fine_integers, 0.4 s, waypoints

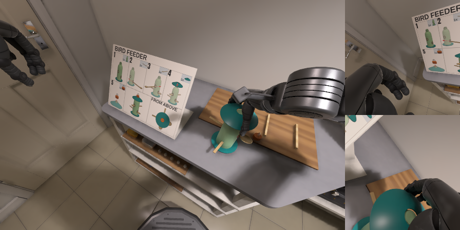R 436 -200 172, 5 4 -100, 100 0 5, 96, tips 15 -18 120, 21 109 122, 4 111 123, -12 106 121, -28 103 103. L 397 329 344, 0 0 -100, -97 -25 0, 28, tips 15 -25 125, 23 -68 125, 7 -69 126, -10 -40 66, -21 -39 60. Base. Camera 141 3 507, 66 2 -75, 3 -100 0
43579,-20011,17165,22170,22149,1036,9600,1482,-1801,11965,2114,10946,12209,435,11055,12316,-1236,10622,12094,-2811,10258,10326,39749,32892,34355,-24856,19172,9,2845,1489,-2494,12479,2329,-6807,12515,652,-6871,12556,-994,-4050,6584,-2118,-3865,5985,0,0,0

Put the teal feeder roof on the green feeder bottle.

43496,-19978,15972,22173,22155,1031,9600,1418,-1396,12068,2068,10526,12354,501,10739,12365,-1249,10314,12183,-2802,10263,10322,39733,32862,34369,-24860,19175,4,2844,1503,-2490,12480,2328,-6782,12517,650,-6882,12556,-1002,-4050,6529,-2087,-3870,5988,-9,10,3
